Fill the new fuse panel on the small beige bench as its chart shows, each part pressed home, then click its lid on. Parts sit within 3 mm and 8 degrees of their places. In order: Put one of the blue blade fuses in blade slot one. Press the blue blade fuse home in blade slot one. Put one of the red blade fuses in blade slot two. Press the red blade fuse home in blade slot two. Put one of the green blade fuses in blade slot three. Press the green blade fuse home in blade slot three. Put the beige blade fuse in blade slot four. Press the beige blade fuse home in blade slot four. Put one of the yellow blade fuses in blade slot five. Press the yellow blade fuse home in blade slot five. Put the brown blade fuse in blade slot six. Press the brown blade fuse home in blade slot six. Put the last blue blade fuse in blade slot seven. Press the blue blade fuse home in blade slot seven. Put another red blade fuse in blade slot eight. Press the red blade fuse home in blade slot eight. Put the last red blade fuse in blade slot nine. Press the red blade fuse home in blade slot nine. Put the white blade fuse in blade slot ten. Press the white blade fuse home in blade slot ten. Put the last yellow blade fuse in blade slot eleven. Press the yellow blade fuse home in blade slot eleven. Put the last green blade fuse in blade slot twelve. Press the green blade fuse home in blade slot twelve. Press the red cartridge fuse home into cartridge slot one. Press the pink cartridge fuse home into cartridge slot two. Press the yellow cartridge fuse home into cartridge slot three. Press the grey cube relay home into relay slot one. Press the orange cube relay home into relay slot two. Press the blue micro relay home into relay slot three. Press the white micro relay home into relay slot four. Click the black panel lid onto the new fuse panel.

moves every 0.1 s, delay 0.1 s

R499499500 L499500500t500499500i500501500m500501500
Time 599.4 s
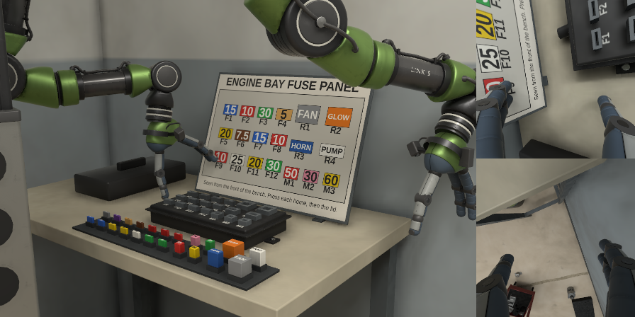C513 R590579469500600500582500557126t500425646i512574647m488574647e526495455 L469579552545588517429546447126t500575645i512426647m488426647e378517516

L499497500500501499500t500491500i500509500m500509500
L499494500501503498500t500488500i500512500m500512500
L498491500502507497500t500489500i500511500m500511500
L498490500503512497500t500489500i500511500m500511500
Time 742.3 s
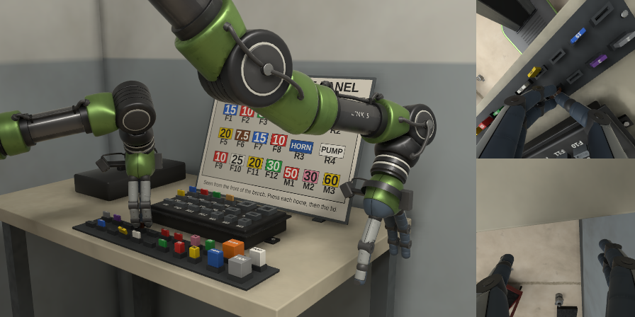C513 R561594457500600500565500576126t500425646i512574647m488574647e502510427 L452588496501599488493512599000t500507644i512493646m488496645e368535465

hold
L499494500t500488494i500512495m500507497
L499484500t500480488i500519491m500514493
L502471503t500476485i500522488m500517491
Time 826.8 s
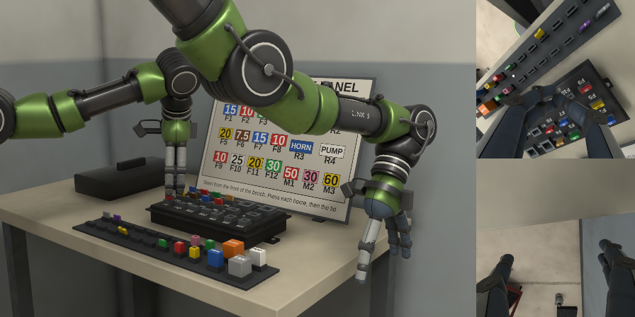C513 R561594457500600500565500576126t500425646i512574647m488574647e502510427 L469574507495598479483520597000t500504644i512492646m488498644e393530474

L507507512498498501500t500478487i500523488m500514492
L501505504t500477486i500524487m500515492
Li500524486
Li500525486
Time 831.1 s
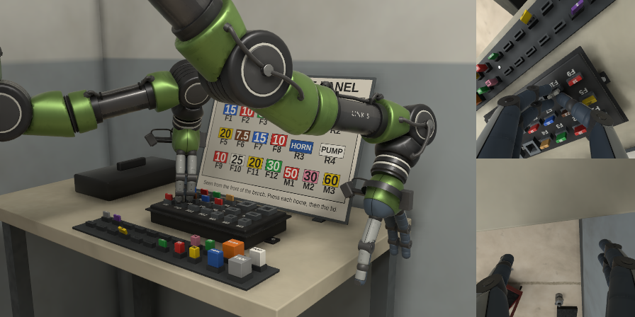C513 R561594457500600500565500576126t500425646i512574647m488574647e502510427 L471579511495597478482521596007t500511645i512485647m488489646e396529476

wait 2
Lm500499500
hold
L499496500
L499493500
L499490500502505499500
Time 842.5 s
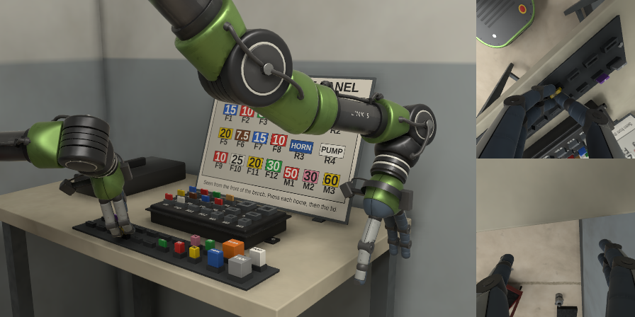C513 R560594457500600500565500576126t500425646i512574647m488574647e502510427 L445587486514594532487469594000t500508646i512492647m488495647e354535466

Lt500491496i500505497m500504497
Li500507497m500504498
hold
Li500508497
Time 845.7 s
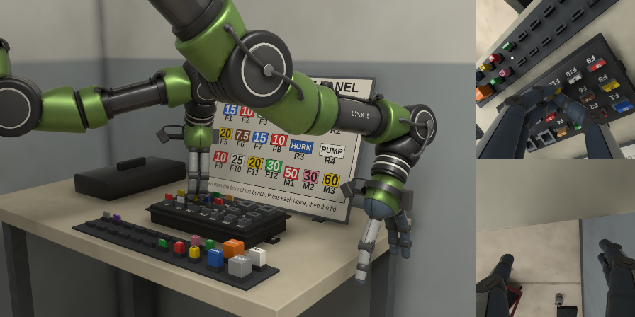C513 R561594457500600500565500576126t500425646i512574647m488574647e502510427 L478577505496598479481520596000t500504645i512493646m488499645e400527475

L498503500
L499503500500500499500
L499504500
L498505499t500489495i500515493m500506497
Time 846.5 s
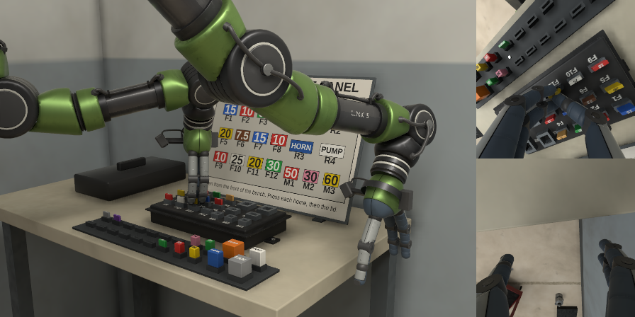C513 R560594457500600500565500576126t500425646i512574647m488574647e502510427 L478579505497598480482520596000t500503644i512492646m488500644e400527475

L497508499t500479487i500525486m500516491
L497509499
L497509499t500480488i500526485
L497509499
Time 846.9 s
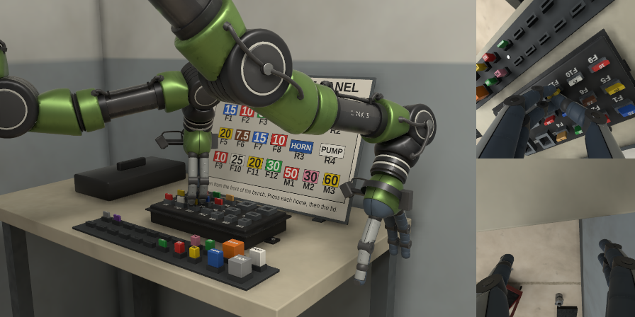C513 R560594457500600500565500576126t500425646i512574647m488574647e502510427 L478579505497598480482520596000t500502643i512492646m488501644e400527475

hold
L497509499t500478486i500523489
hold
L497508499
L497504499
L498500499
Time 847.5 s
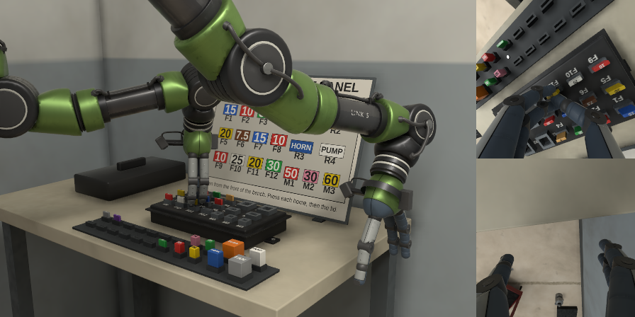C513 R560594457500600500565500576126t500425646i512574647m488574647e502510427 L478580505497598479482520596000t500501642i512492646m488501644e400527475

L498499499
hold
hold
hold
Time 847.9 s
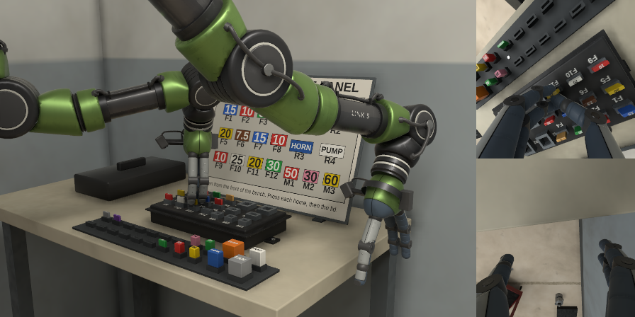C513 R561594457500600500565500576126t500425646i512574647m488574647e502510427 L478579505497598479481520596000t500501642i512491647m488501644e400528475

Lt500489494i500513495m500508496
Lt500500499i500501500m500501500
L499500500t500501500i500499500m500499500
Lt500502500i500497500m500498500
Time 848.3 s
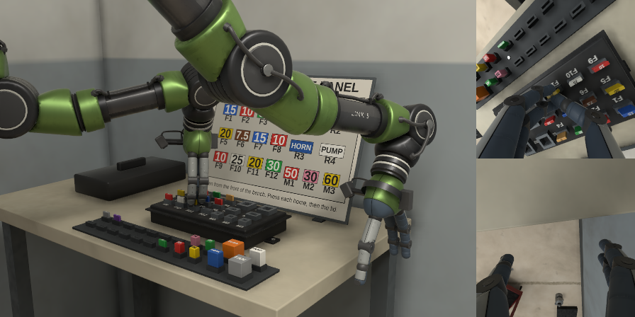C513 R561594457500600500565500576126t500425646i512574647m488574647e502510427 L478579505497598479482520596000t500503643i512491647m488499644e400528475

Lt500503499i500496499m500497499
Lt500506500i500495499m500492500
Lt500507502m500491502
Lt500507503m500490503
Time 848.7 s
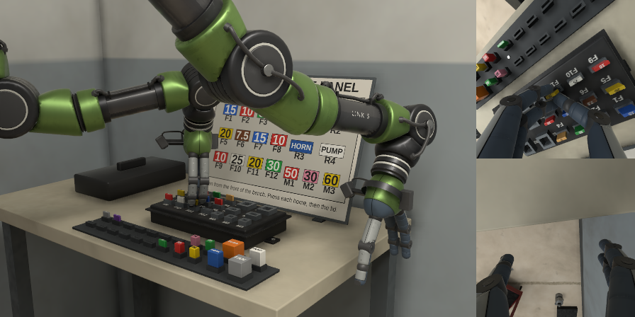C513 R561594457500600500565500576126t500425646i512574647m488574647e502510427 L478579505497598479482520596000t500506642i512487647m488497643e400528475

Lt500506503i500501500
Lm500496501
hold
hold
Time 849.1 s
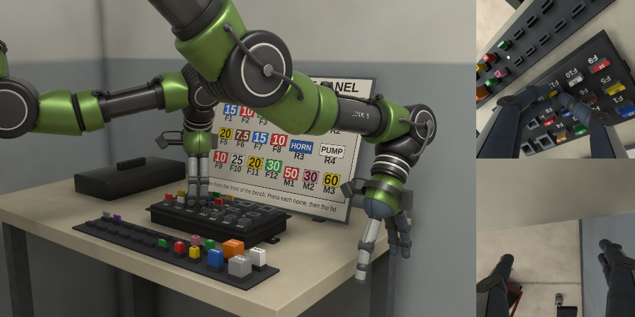C513 R561594457500600500565500576126t500425646i512574647m488574647e502510427 L478579505497598479482520596010t500513646i512485647m488488646e400528475

Lt500501500
hold
hold
L498497500
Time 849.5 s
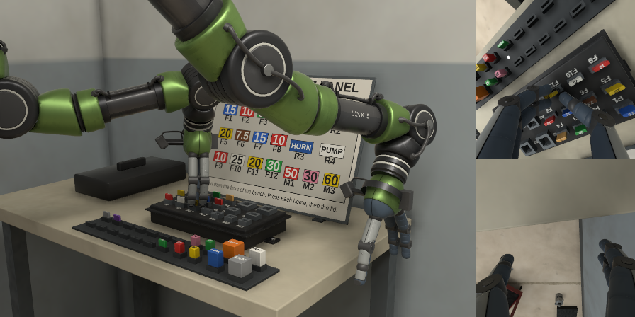C513 R561594457500600500565500576126t500425646i512574647m488574647e502510427 L478579505497598479482520596011t500514646i512486647m488487646e400528475

L498496500
L499496500
L499497500
hold
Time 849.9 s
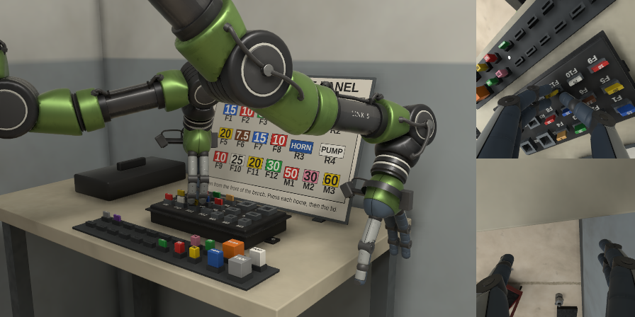C513 R561594457500600500565500576126t500425646i512574647m488574647e502510427 L478579505497598479482520596011t500514646i512486647m488487646e400528475

hold
Lt500495500i500505500m500504501
Lm500504500
Lt500495500i500506500m500505500
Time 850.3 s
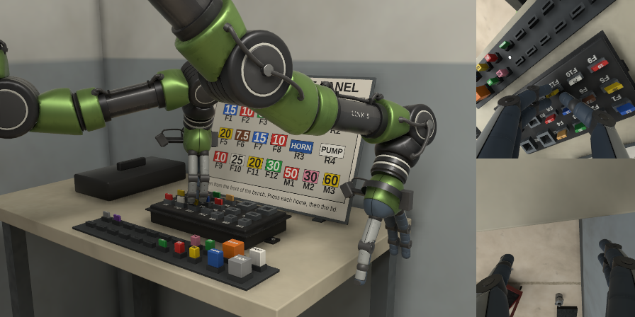C513 R561594457500600500565500576126t500425646i512574647m488574647e502510427 L478578505497598479482520596008t500513646i512487647m488488647e400528475

Lt500495500i500500499m500506500
Lt500495500
Lt500499499i500502499m500501499
Lt500497498i500506499m500501498
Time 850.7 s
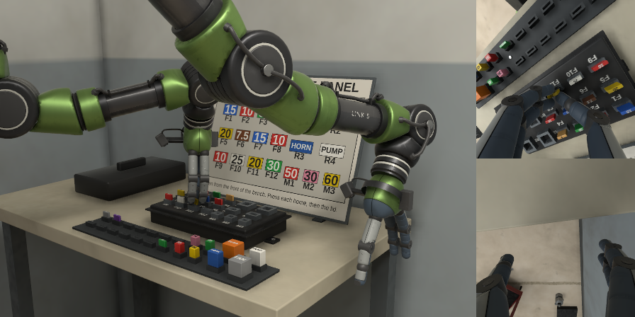C513 R561594457500600500565500576126t500425646i512574647m488574647e502510427 L478578505497598479482520596000t500507646i512488646m488493647e400528475

Lt500497497i500508498m500501498
hold
Lt500497499
hold
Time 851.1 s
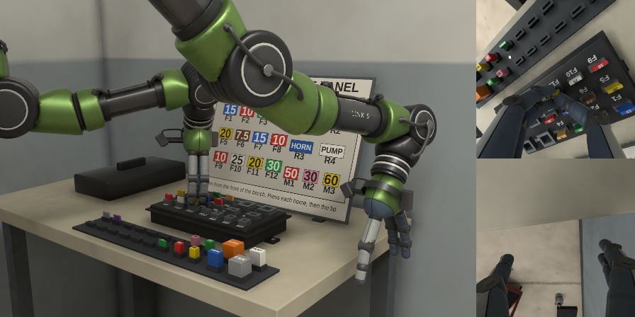C513 R561594457500600500565500576126t500425646i512574647m488574647e502510427 L478578505497598479481520596000t500506644i512491647m488495645e400528475

hold
Li500506498
L498498500
L496493499
L493486496t500497498i500507497
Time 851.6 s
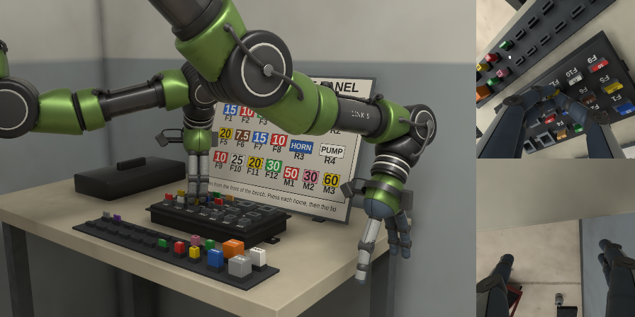C513 R561594457500600500565500576126t500425646i512574647m488574647e502510427 L478578505497598479482520596000t500506644i512491647m488494645e400528475

L482485489t500496498m500502499
L470488481
L458495474498500497500
L453501472495500494500m500503500
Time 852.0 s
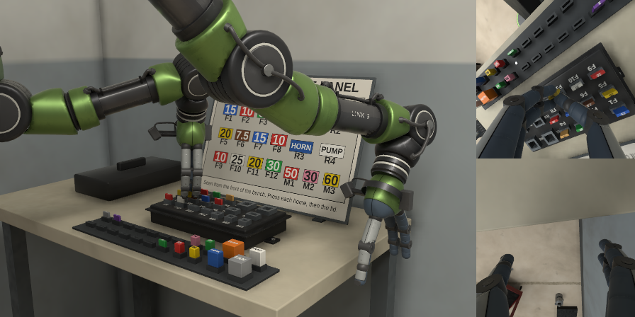C513 R561594457500600500565500576126t500425646i512574647m488574647e502510427 L472574501498598480481520596000t500506644i512492646m488495645e392531472

L457512475492500491500
L467523482490500489500
L479529490490500489500m500502499
L489529495491500490500
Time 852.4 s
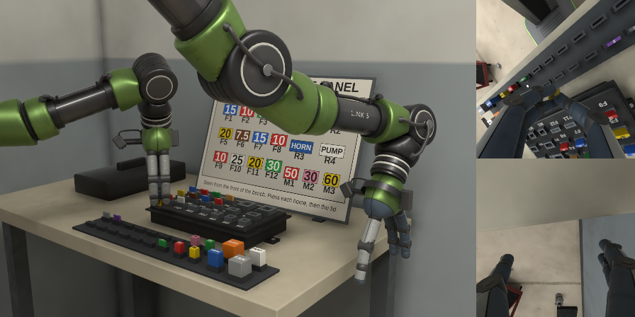C513 R560594457500600500565500576126t500425646i512574647m488574647e502510427 L459579493508596471484529594000t500506644i512492646m488496645e374535468

L496522499494500493500
L498514499
L499507500
hold
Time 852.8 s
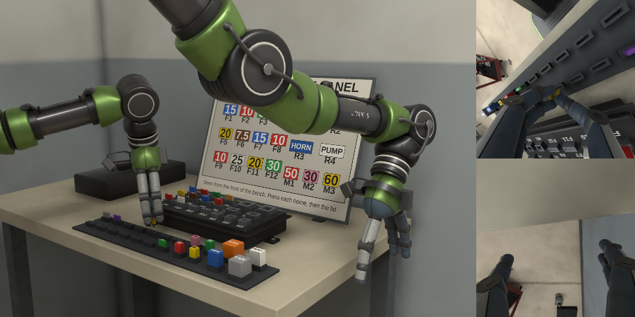C513 R561594457500600500565500576126t500425646i512574647m488574647e502510427 L458586492515593465487537592000t500506644i512492646m488496645e370535467

hold
hold
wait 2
Lt500496499i500507497
hold
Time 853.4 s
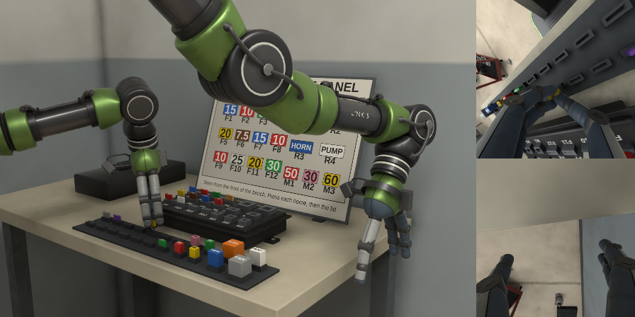C513 R560594457500600500565500576126t500425646i512574647m488574647e502510427 L458586492515593465487537592000t500506644i512492646m488496645e370535467

hold
L500499499504502502500
L500499498508504503500
L501499497511506505500
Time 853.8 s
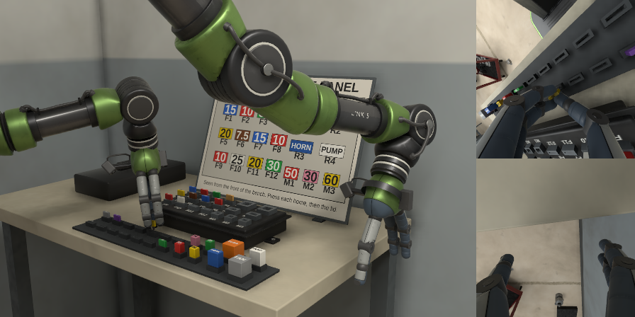C513 R560594457500600500565500576126t500425646i512574647m488574647e502510427 L458586492513593467487535593000t500506645i512492646m488496645e371535467

L501499496512506505500
L500500497
L499501498505502502500
L499502500
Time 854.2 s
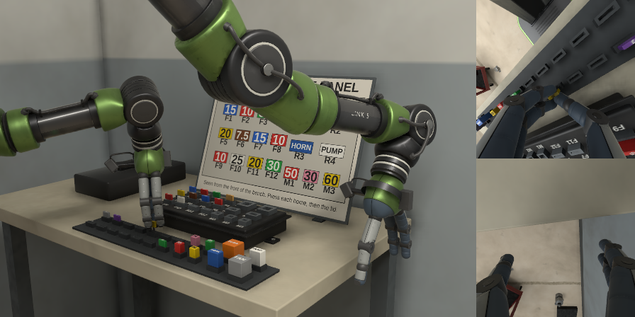C513 R561594457500600500565500576126t500425646i512574647m488574647e502510427 L458586491507597477491523597000t500506645i512492646m488496645e372535466

L499502500
L499502500
hold
hold
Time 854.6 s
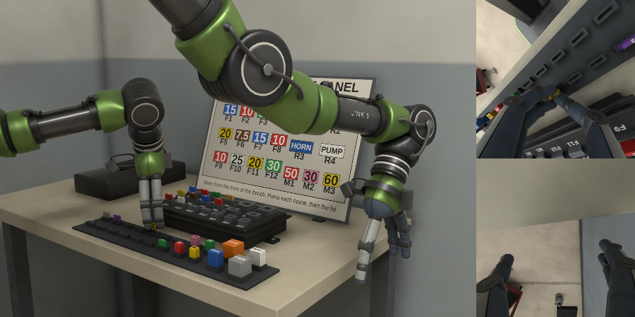C513 R560594457500600500565500576126t500425646i512574647m488574647e502510427 L458587491506597479492522597000t500506645i512492646m488496645e372535466

hold
L498500500
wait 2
L499500500
L499501500i500508496
hold
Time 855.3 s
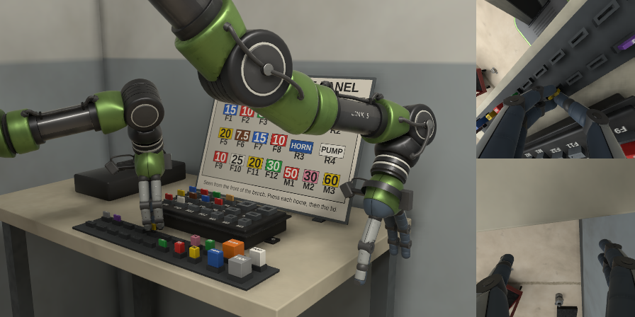C513 R561594457500600500565500576126t500425646i512574647m488574647e502510427 L458587491506597478492522597000t500506645i512492646m488496645e372535466

Lt500497499i500506498
L499501500t500499500i500502500m500501500
Lt500501500i500499500m500499500
Lt500503500i500498500m500498500
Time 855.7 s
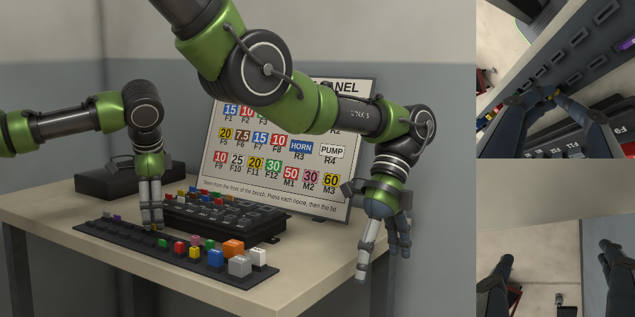C513 R560594457500600500565500576126t500425646i512574647m488574647e502510427 L458587491506597479492522597000t500506644i512491647m488495645e372535466

Lt500504500i500497499m500496500
Lt500506501i500496500m500495500
Lt500506501
Lt500505501i500498500
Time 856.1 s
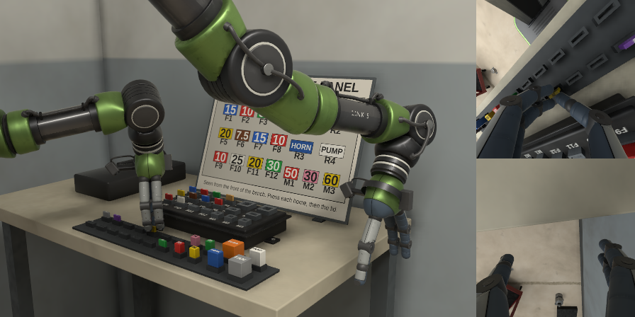C513 R561594457500600500565500576126t500425646i512574647m488574647e502510427 L458588491506597478492522597003t500509645i512488646m488492645e372535466

Lm500497501
hold
Lt500501500m500497501
hold
Lt500501500
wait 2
L500499498506501502500
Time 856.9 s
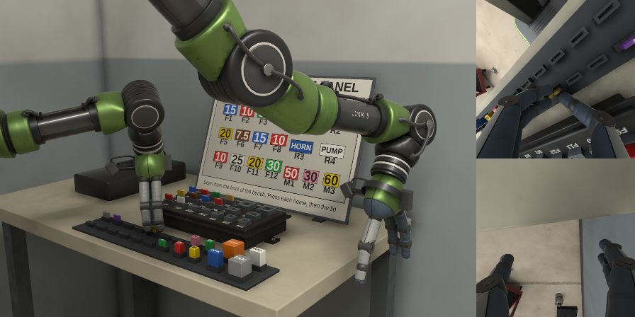C513 R561594457500600500565500576126t500425646i512574647m488574647e502510427 L458588491506597478492522597010t500514645i512487646m488487646e372535466

L501498496510502505500
L501498496510502505500
hold
hold
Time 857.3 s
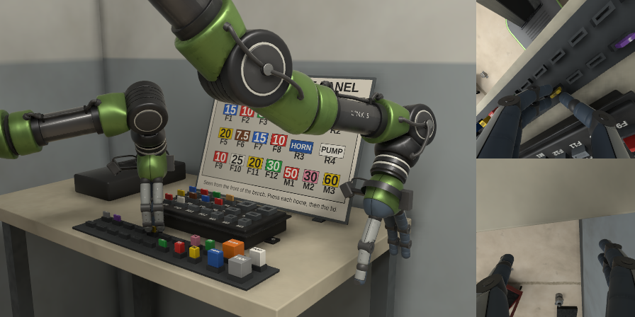C513 R561594457500600500565500576126t500425646i512574647m488574647e502510427 L459588491501599488493512599010t500514645i512487646m488487646e374535466

hold
hold
Lt500497500i500504500m500503500
Lt500496500m500504500
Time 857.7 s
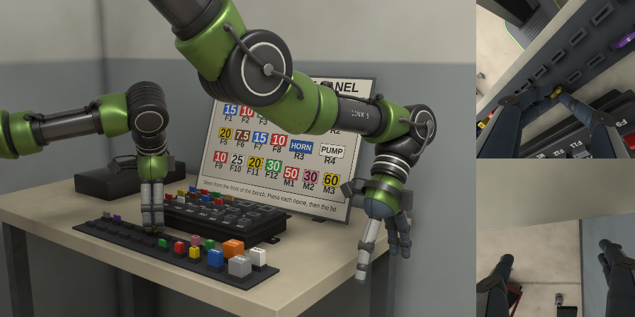C513 R560594457500600500565500576126t500425646i512574647m488574647e502510427 L459588491501599488493512599010t500514645i512487646m488487646e374535466

Lt500496500i500504500m500504500
Lt500496500i500505500m500504500
Lt500496500i500505500m500504500
Lt500496500m500504500
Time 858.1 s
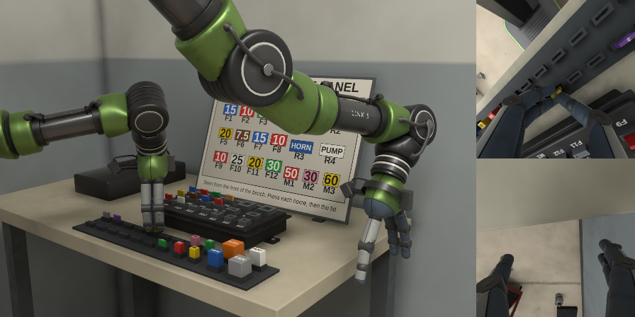C513 R561594457500600500565500576126t500425646i512574647m488574647e502510427 L459588491501599488493512599001t500509645i512491647m488492646e374535466

Lt500499500i500501500m500501500
Lt500497498i500503498m500502499
Lt500494497i500506497m500503498
Lt500494497
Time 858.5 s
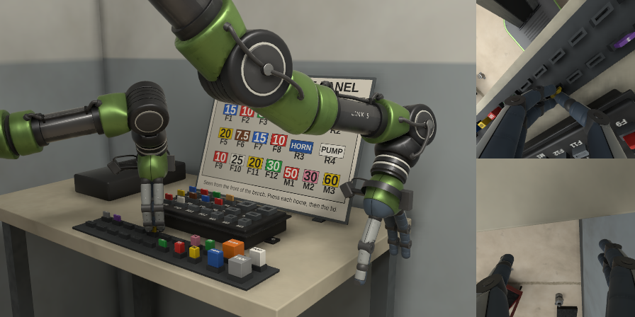C513 R561594457500600500565500576126t500425646i512574647m488574647e502510427 L459588491501599488493512599000t500507645i512493647m488495646e374535466

Lt500494498i500507498m500504499
Li500507497m500503499
hold
hold
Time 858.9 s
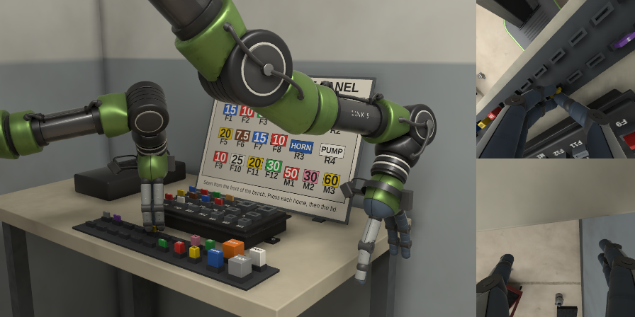C513 R561594457500600500565500576126t500425646i512574647m488574647e502510427 L459587491501599488493512599000t500506645i512493647m488497645e374535466

L498491500t500492496i500509496m500504498
L499482500t500484491i500516493m500511495
L502469503t500475484i500523488m500518490
L508462506i500523487
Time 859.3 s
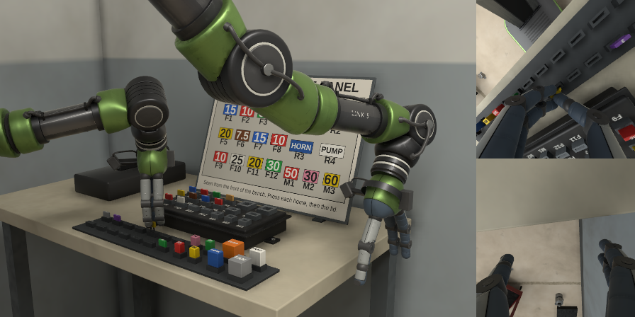C513 R561594457500600500565500576126t500425646i512574647m488574647e502510427 L459584491501599488493512599000t500505644i512493646m488499644e374535466

L518465514498498501500t500478486i500523487
L528475521496496503500i500524487
L537486528495495504500
L541495530494494505500
